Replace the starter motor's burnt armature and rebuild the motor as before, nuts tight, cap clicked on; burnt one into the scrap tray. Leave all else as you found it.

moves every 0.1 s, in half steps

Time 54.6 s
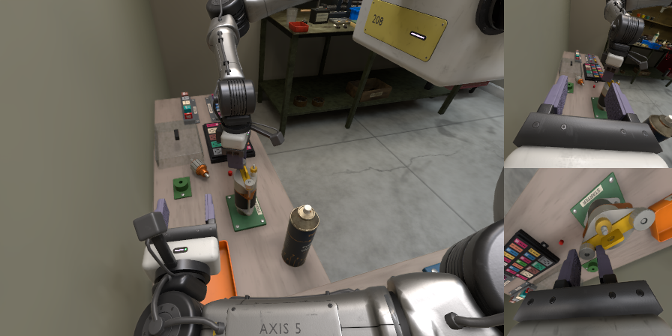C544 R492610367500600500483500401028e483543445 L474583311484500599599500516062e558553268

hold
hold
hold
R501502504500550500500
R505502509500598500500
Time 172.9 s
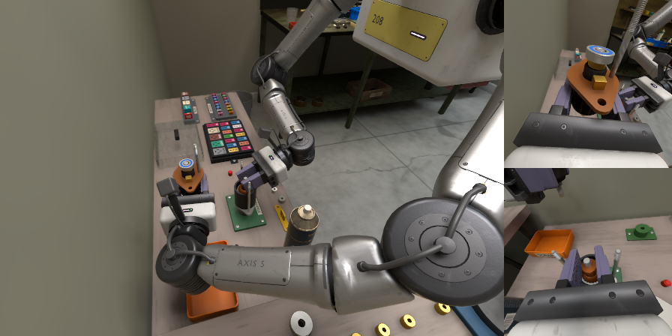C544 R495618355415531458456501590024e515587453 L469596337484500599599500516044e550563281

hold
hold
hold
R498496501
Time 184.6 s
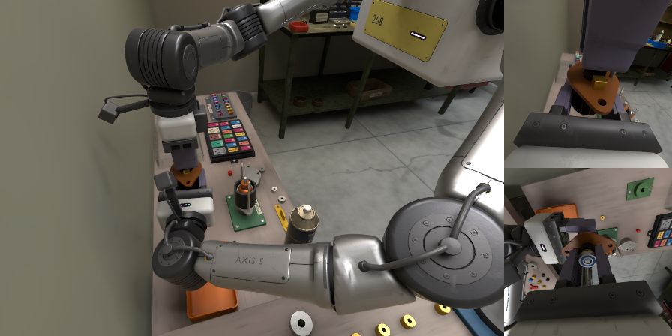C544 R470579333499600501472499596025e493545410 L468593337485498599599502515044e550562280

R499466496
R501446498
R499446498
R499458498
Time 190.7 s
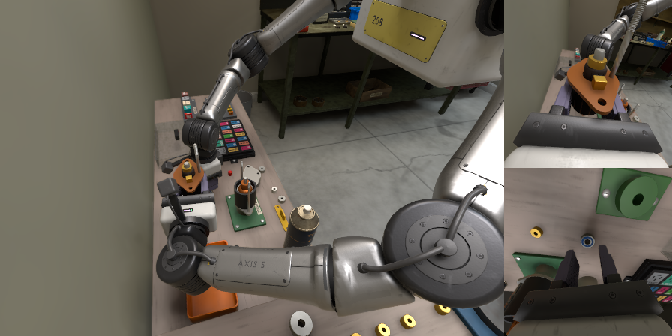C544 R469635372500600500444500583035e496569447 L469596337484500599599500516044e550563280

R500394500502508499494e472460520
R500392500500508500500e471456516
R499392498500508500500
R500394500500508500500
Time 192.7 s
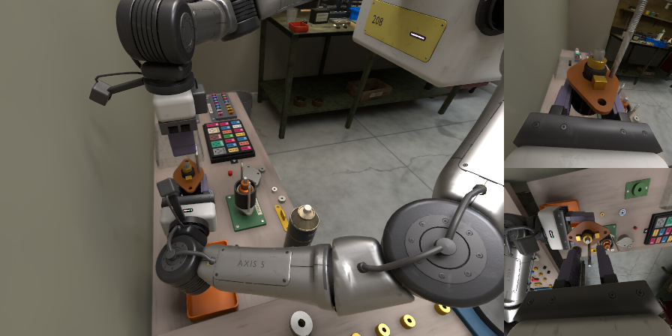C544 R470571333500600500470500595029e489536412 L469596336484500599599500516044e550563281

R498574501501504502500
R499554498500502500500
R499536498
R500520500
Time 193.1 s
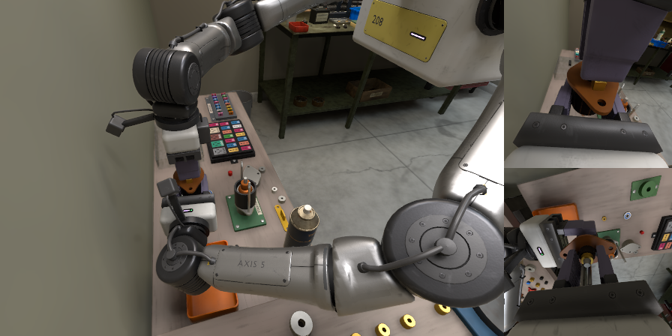C544 R470586333500600500472500596029e491542412 L469597336484500599599500516044e550563281

hold
hold
R500494500
R500486500500500500471
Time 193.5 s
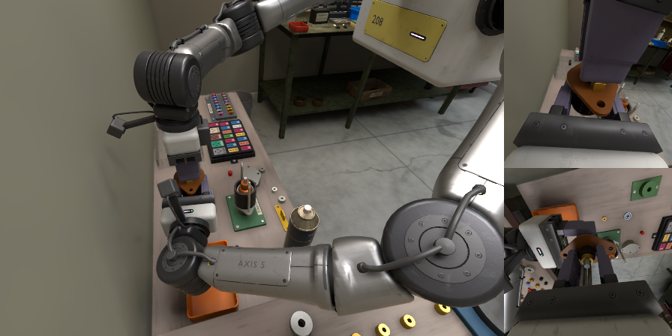C544 R470586333500600500472500596029e491542412 L469597337484500599599501516044e550563281

R500488500
hold
R500498500
hold
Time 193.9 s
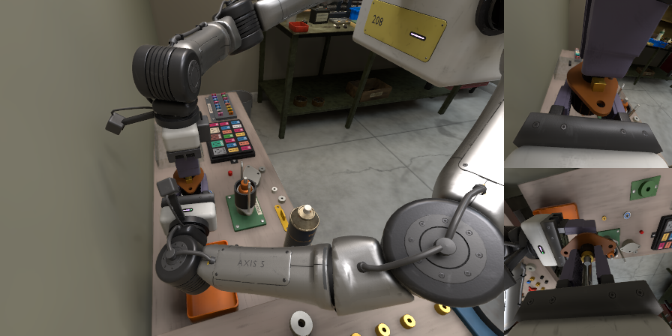C544 R470584333500600500472500596018e491542412 L469596337484500599599500516044e550563281

hold
R500496500
R500480500
R498460499e492474500
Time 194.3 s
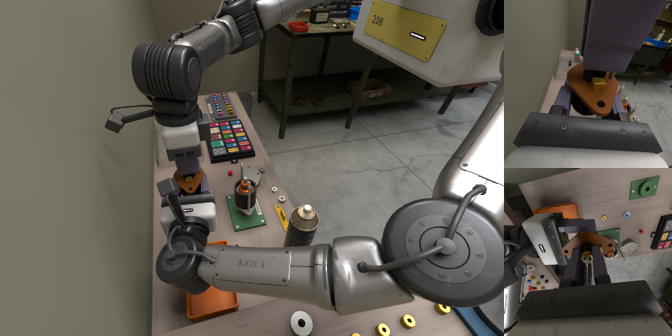C544 R471582333500600500472500596017e491541412 L469596337484500599599500516044e550563281

R498434499e487460499
R498414501
R501406502
R502408501
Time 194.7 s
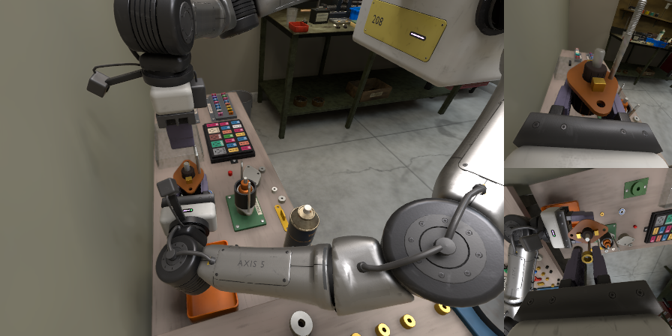C544 R470565333500600500472500596017e488532412 L469597337484500599599500516044e550563281

R513432511e486458510
R527468523e481472530
R542508538e479494552
R555540549e479512560
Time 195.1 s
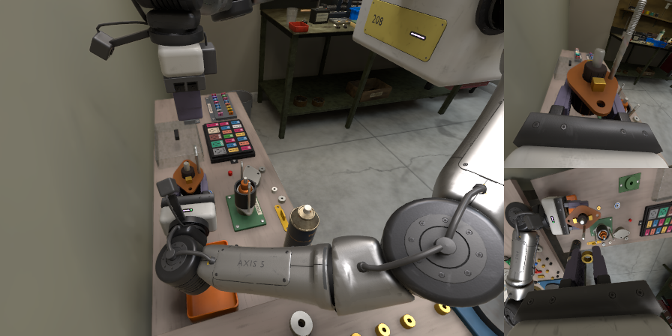C544 R476557338499600499472500596017e485526418 L469596337484500599599500516044e550563281

R562556557e484532563
R564558559
R566560558
R563564555
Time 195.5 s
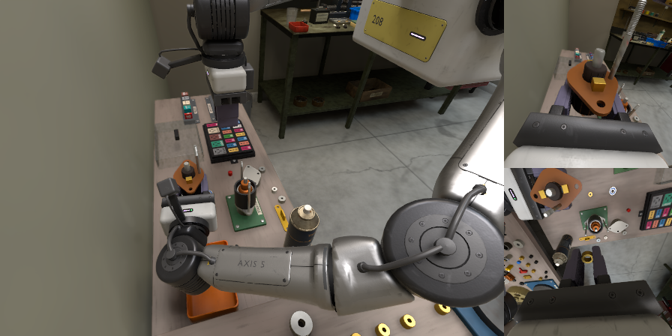C544 R490569350499600500472500596017e482534431 L469596337484500599599500516044e550563281

R547578543
R530592527
R516602512
R505604503e517546508
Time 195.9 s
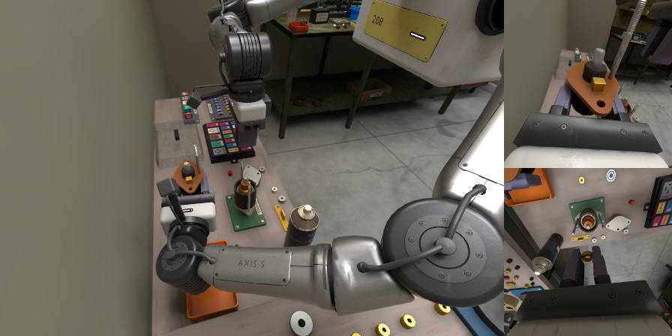C544 R498589357500600500472500596017e485547438 L469596337484500599599500516044e550563281

R498604501e520548505
R498598501e528556503
R500578500
R500552500
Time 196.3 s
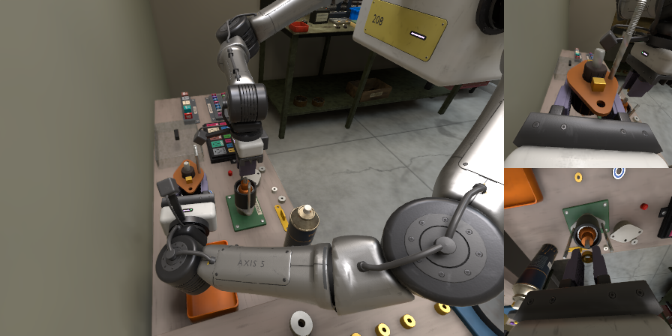C544 R498608357500600500472500596017e490557438 L469596337484500599599500516044e550563281

R498526501
hold
R499500498
hold
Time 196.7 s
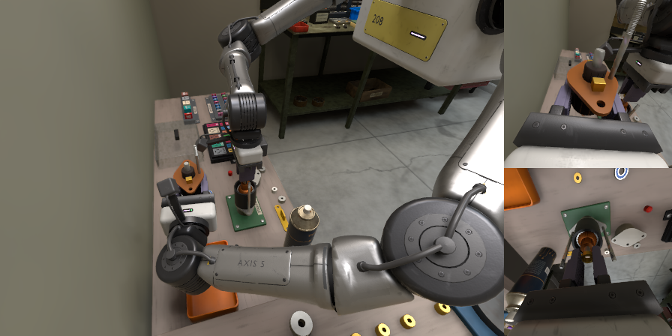C544 R497613357500600500472500596017e491559438 L469597337484500599599500516044e550563281

hold
R500500500
R500502500
R500506500
R499510498
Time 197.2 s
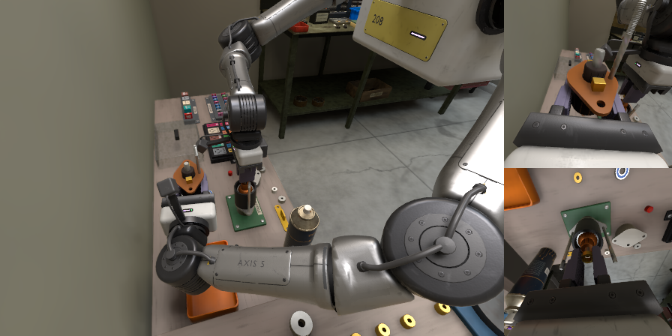C544 R497614357500600500472500596017e491559438 L469596337484500599599500516044e550563281

R499510498
R500510500
R501514502
R500500500
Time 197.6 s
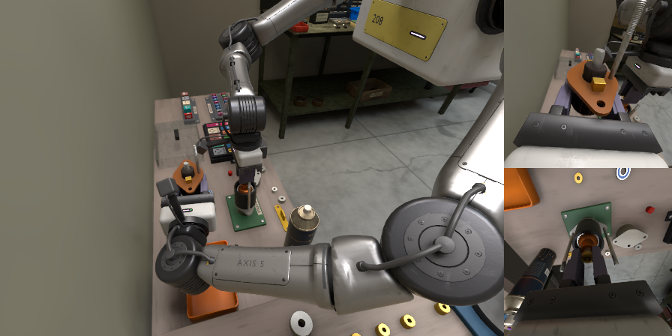C544 R497614357500600500472500596017e491559438 L469596337484500599599500516044e550563281

hold
hold
hold
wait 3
R501498502
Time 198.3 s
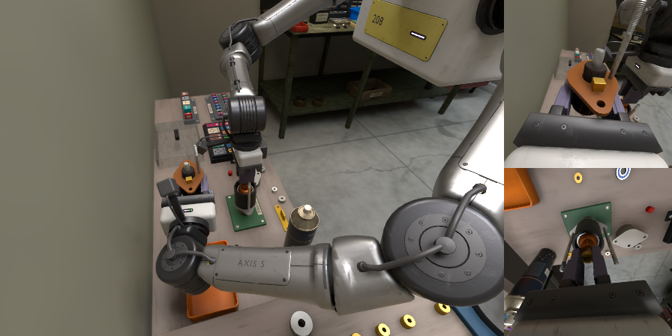C544 R497614357500600500472500596017e491560438 L469596337484500599599500516044e550563281

R501496502
R499498502
R498502501
R500504500
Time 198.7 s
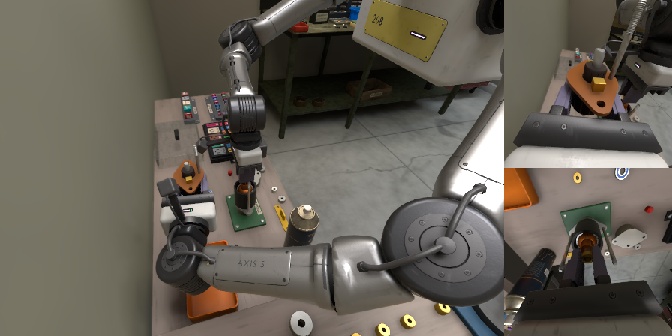C544 R497614357500600500472500596017e491559439 L469596337484500599599500516044e550563281

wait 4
R499502498
R500502500
hold
hold
R498502501
R500502500
R500504500
hold
R501504502
hold
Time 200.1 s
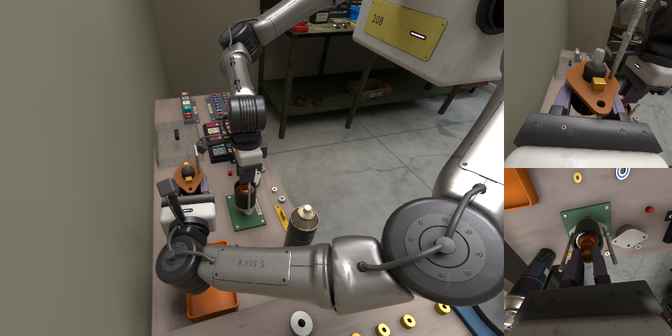C544 R497614357500600499472500596017e491560439 L469596336484500599599500516044e550563281

R498506501
R498510501
R500500500
hold
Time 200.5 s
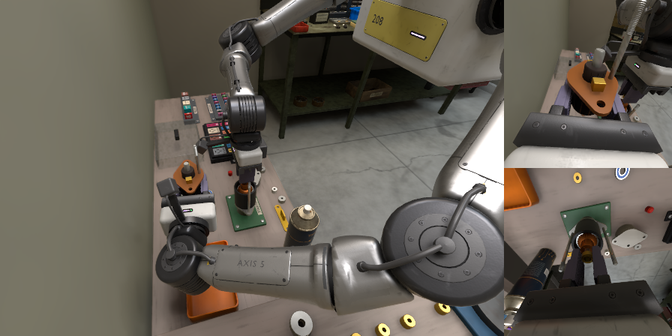C544 R497614357500600500472500596017e491560438 L469597337484500599599500516044e550563281

hold
R500500500
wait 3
R500498500
hold
hold
R498502499
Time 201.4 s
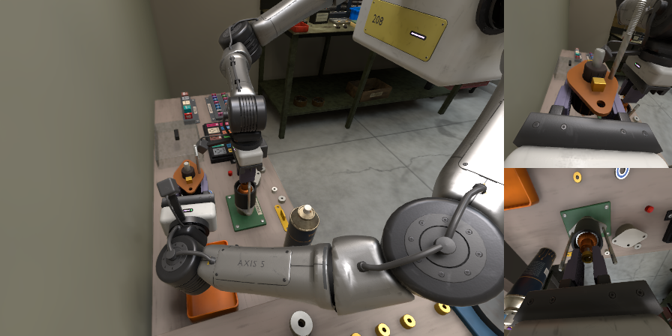C544 R498614357500600500472500596017e491560439 L469596337484500599599500516044e550563281

R498502501
hold
R500500500
R499500496
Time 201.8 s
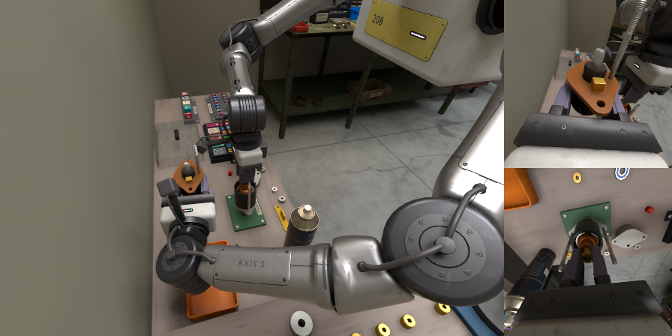C544 R497614357500600500472500596017e491560439 L469596337484500599599500516044e550563281

R501500498
hold
R501502502
R497502503
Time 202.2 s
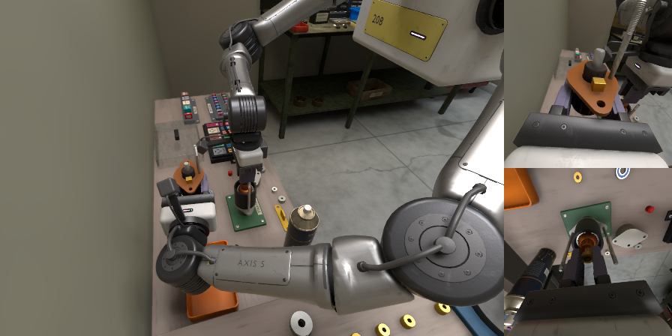C544 R498614357500600500472500596017e492560438 L469596337484500599599500516044e550563281

R498502501
R499502498
hold
R502502501
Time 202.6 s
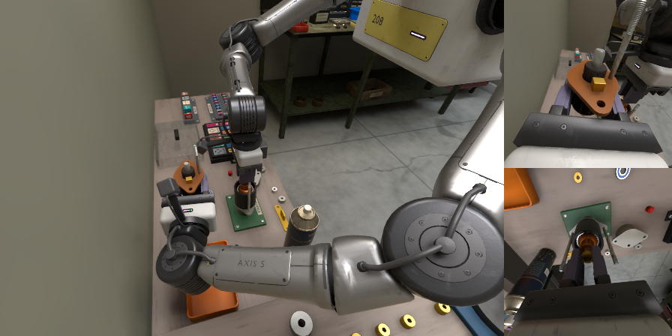C544 R497614357500600500472500596017e492560438 L469596337484500599599500516044e550563281

R501502502
R499502502
R498504501
R498504499
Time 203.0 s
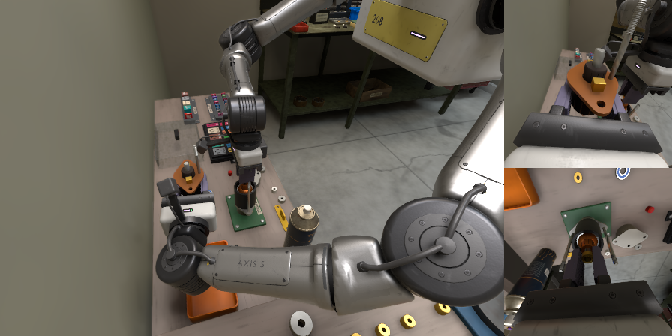C544 R497614357500600500472500596017e492560439 L469596337484500599599500516044e550563281

R500504500
R502504501
R501504502
R499504502
R498504501
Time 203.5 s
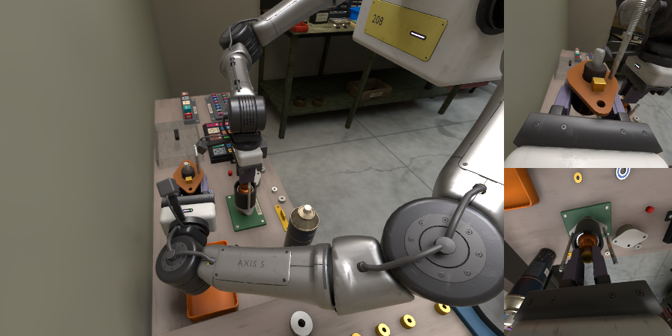C544 R497614357500600500472500596017e492560438 L469596336484500599599500516044e550563281

hold
R500504500
R502506501
R501510502
R500500500
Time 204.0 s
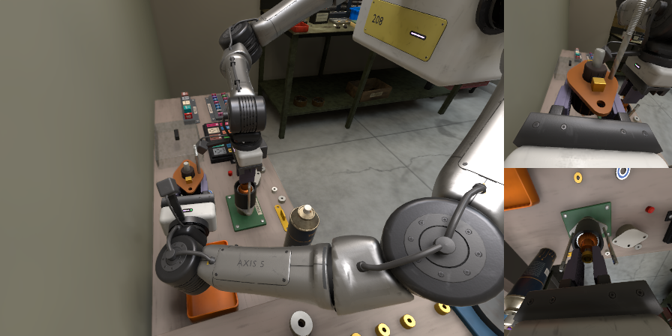C544 R497614357500600500472500596017e492560438 L469596336484500599599500516044e550563281

hold
hold
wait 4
R498498501
hold
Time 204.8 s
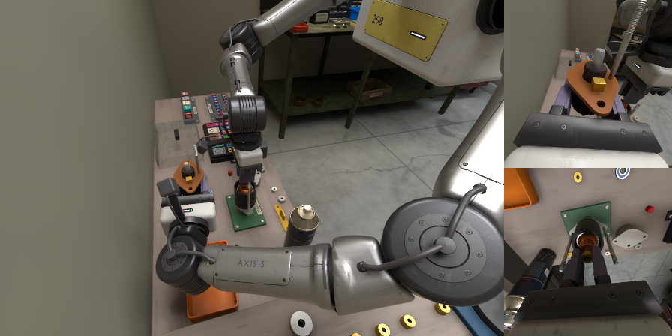C544 R497614357500600500472500596017e492560438 L469596337484500599599500516044e550563281

hold
R500500500
R500502500
R498502499
hold
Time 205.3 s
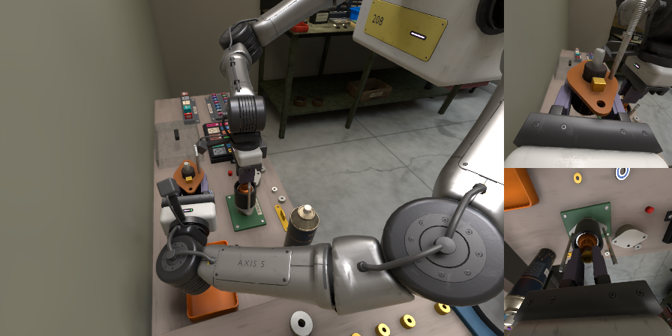C544 R497614357500600500472500596017e492560438 L469596337484500599599500516044e550563281

R502500499
hold
R501502504
R499502502
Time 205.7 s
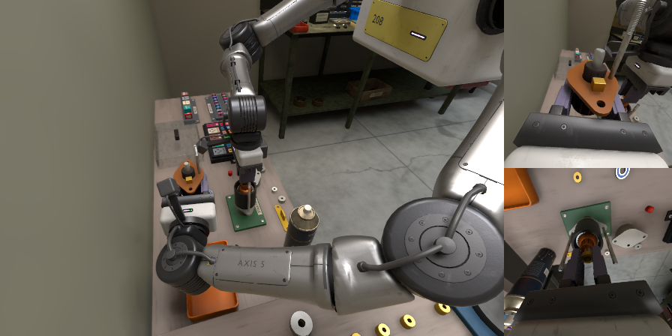C544 R498614357500600500472500596017e492560439 L469596336484500599599500516044e550563281

R496502499
hold
R501502498
R502502499
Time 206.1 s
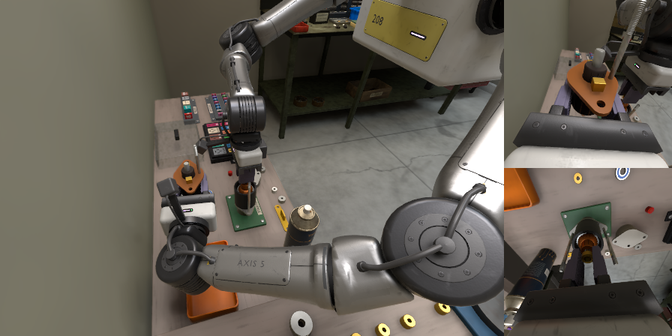C544 R497614357500600500472500596017e492560438 L469596337484500599599500516044e550563281

R501502504
hold
R498502499
hold
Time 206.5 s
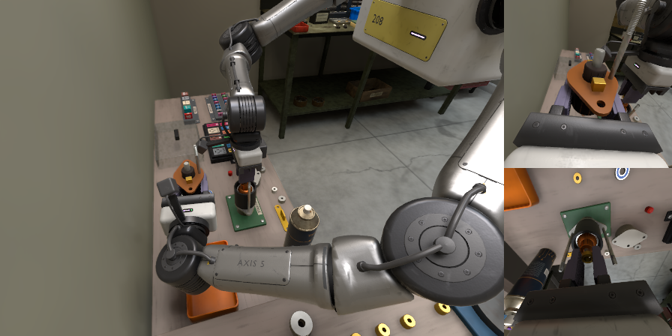C544 R497614357500600500472500596017e492560439 L469596337484500599599500516044e550563281

R501504498
hold
R501504504
R499504502
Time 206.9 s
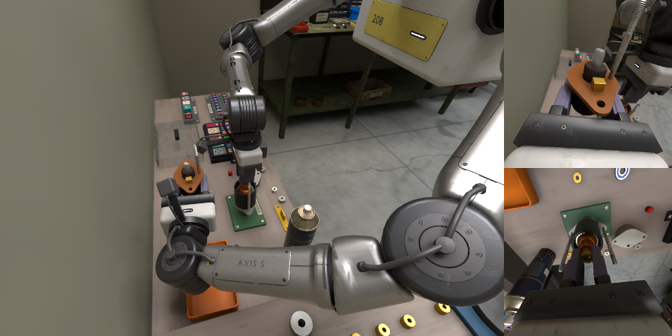C544 R497614357500600500472500596017e492560439 L469596337484500599599500516044e550563281

R498504499
hold
R501504498
R502504499
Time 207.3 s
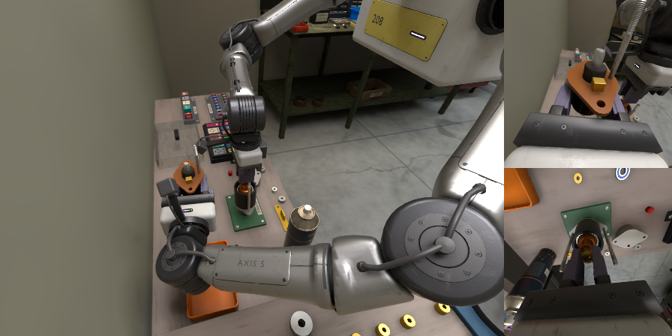C544 R497614357500600500472500596017e492560438 L469596337484500599599500516044e550563281

R501504504
R499506502
R498504499
R500500500
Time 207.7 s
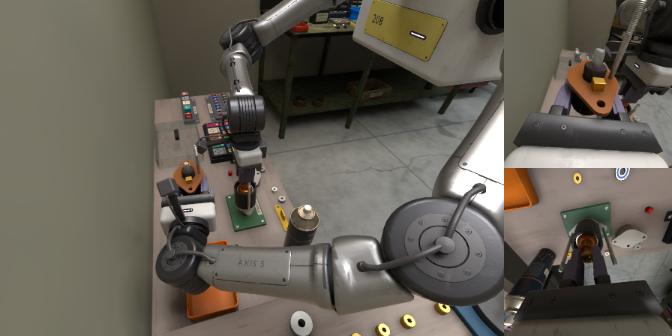C544 R497614357500600500472500596017e492560439 L469596337484500599599500516044e550563281

hold
hold
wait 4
R499498498
R501496498
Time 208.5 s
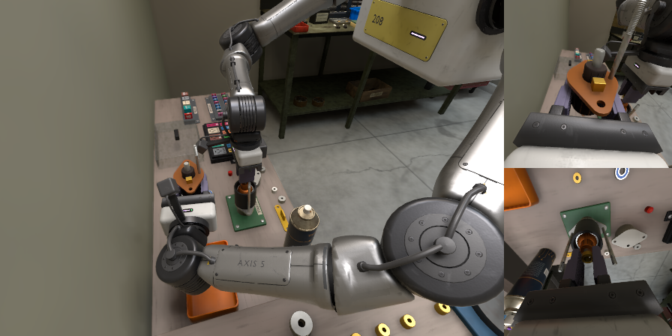C544 R497614357500600500472500596017e492560439 L469596337484500599599500516044e550563281

R501498498
R499502498
hold
R499502498
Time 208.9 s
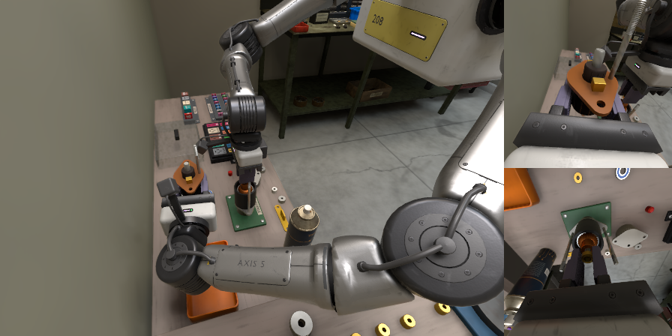C544 R497614357500600500472500596017e492560438 L469596337484500599599500516044e550563281

R502500499
R502500501
R499500502
R494500502
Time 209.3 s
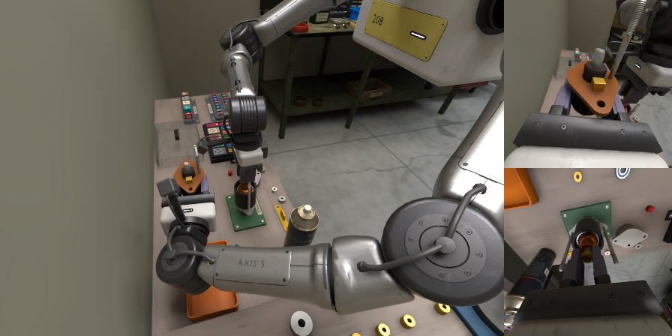C544 R498614357500600500472500596017e492560438 L469596337484500599599500516044e550563281

R496500499
R501500496
R503500497
R502500501
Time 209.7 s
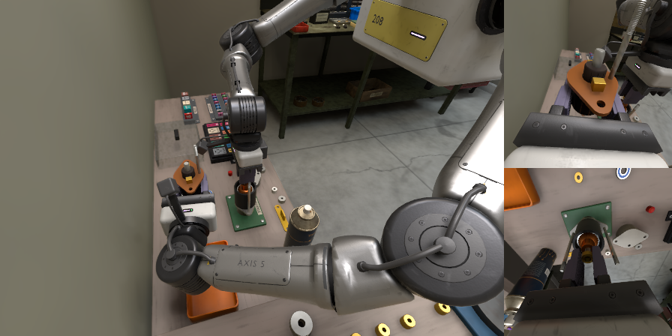C544 R498614357500600500472500596017e492560438 L469596337484500599599500516044e550563281

R499500504
R494500502
R497500497
R501500496
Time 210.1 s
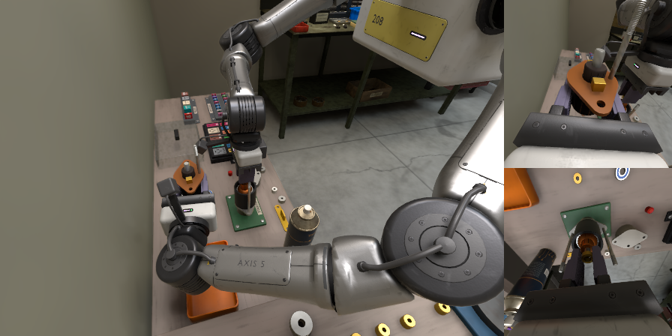C544 R497614357500600500472500596017e492560438 L469596337484500599599500516044e550563281

hold
R503502503
R499500504
R496500501
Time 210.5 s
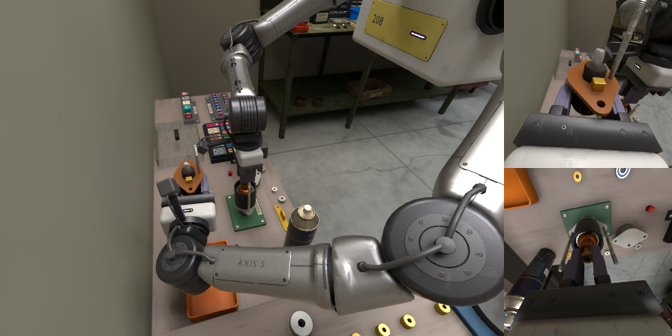C544 R498615357500600500472500596017e492561439 L469596337484500599599500516044e550563281

R495500497
R501500496
hold
R502500501
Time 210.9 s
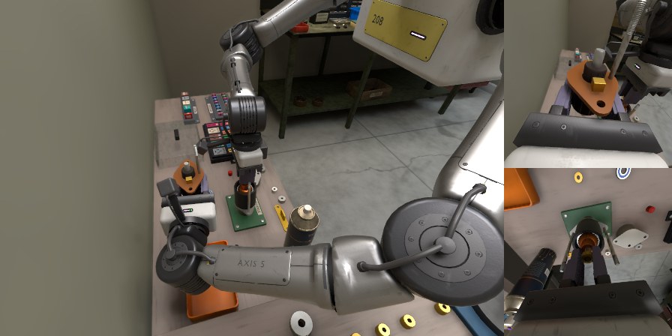C544 R498615357500600500472500596017e492561438 L469596337484500599599500516044e550563281

R499500504
R496500501
hold
R501500496
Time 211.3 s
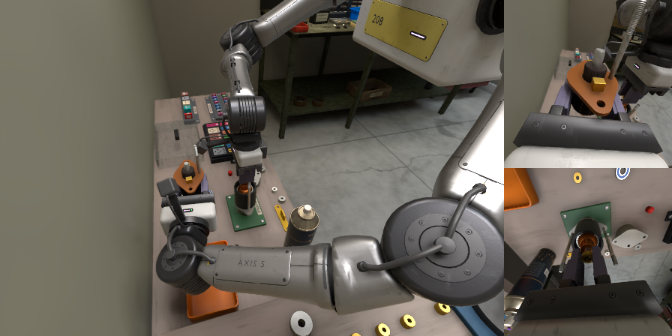C544 R497615357500600500472500596017e492561438 L469596337484500599599500516044e550563281

hold
R502502501
R499500504
R494500502
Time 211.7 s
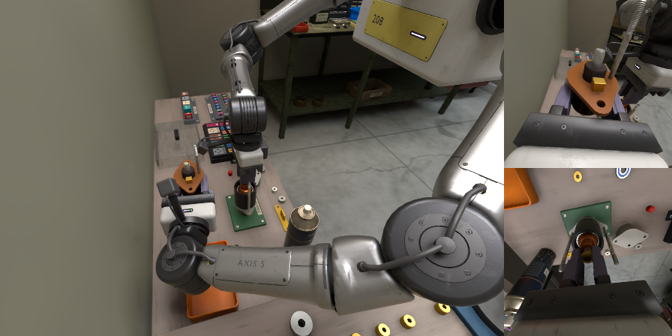C544 R498615357500600500472500596017e492561439 L469596337484500599599500516044e550563281

R495500497
R501500496
R503500497
R502500501
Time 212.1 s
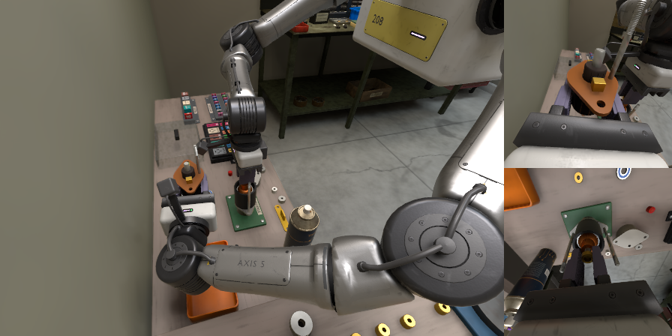C544 R498615357500600500472500596017e492561438 L469596337484500599599500516044e550563281

R499500504
R496500501
hold
R501500496
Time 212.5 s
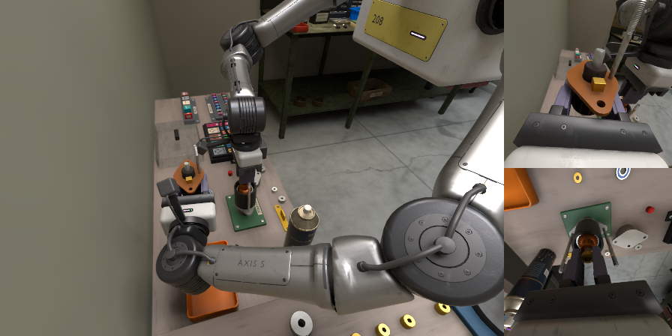C544 R497615357500600500472500596017e492561438 L469596337484500599599500516044e550563281

hold
R502500501
R501502504
R498506501
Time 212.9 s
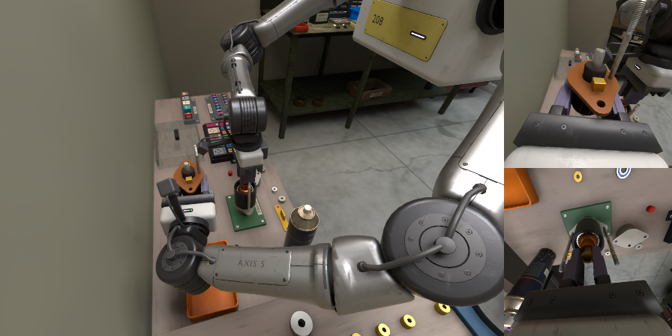C544 R498615357500600500472500596017e492561438 L469596337484500599599500516044e550563281

R498510499
R499510498
R500508500
R500508500
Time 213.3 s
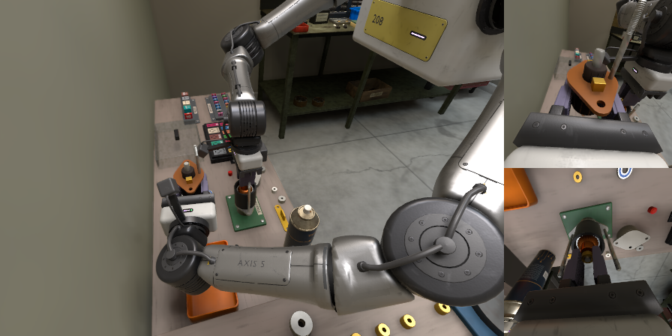C544 R498617357500600500472500596017e493562438 L469596337484500599599500516044e550563281

R498510501
R499508498
R500506500
hold
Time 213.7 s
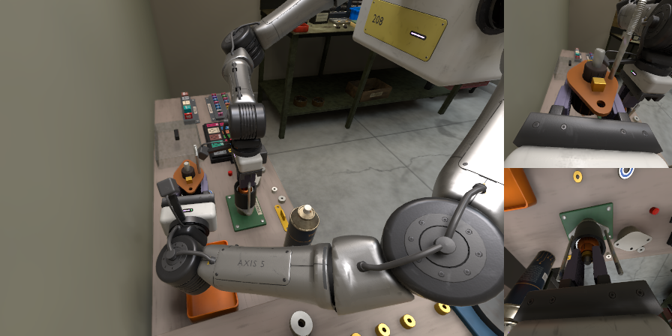C544 R498618357500600500472500596017e493562438 L469596337484500599599500516044e550563281

hold
hold
R502502499
R502500501500500500510
R502498501500500500509
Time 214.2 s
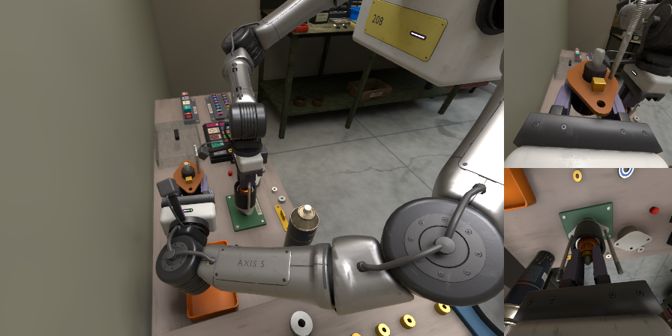C544 R498618357500600500472500596017e493563438 L469597337484500599599500516044e550563281

hold
hold
hold
hold
